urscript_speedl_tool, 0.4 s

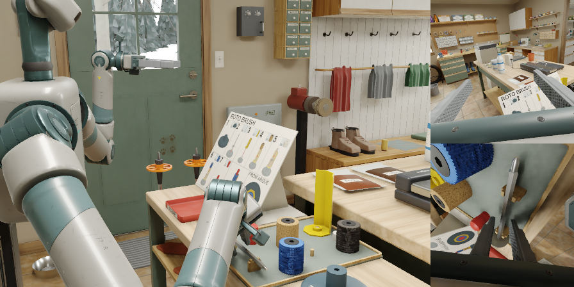R 51 472 965, 13 71 69, -79 50 -36, 30. L -148 71 1572, 99 7 -8, -8 -2 -100, 128. Base. Camera 511, 0 22 97, 100 1 0

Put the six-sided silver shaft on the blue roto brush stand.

speedl(in_tool([0.000, 0.001, -0.001, -0.01, 0.00, 0.00]), a=5) # right
rq_move(255) # right
speedl(in_tool([0.000, 0.000, 0.000, 0.00, 0.00, 0.00]), a=5) # left
rq_move(0) # left
set_base([0.000, 0.000, 0.000])
